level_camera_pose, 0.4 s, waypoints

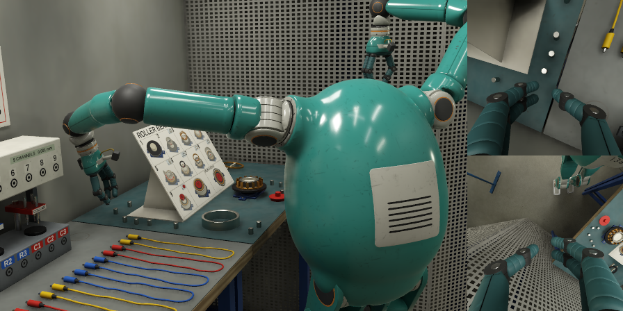R 463 212 1824, 0 100 1, -95 1 -30, 19, tips 0 -19 145, 12 17 146, -12 17 146. L -380 491 1567, 26 95 16, -14 20 -97, 20, tips 0 19 146, 12 -18 147, -12 -18 147. Base. Camera 577, -1 24 97, 100 3 0
R616553706500600501405501470019t500500500i500500500m500500500 L405623642526595516486520403020t500500500i500500500m500500500 B500500500

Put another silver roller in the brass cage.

R616553706501600501405501470019i500500501m500500501 L404627660528594518511515402020
